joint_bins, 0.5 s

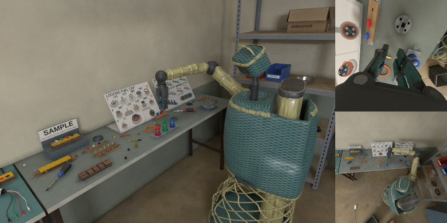R joints 117 33 80 103 114 90 -11, 692 -47 134, -1 1 -100, -98 20 1, 24. Torso joints 401. Base. Camera -155 1228 735, 49 -78 -39, -86 -52 -6

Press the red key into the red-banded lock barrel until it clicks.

120 143 119 107 116 128 94 55 128 128 128 128
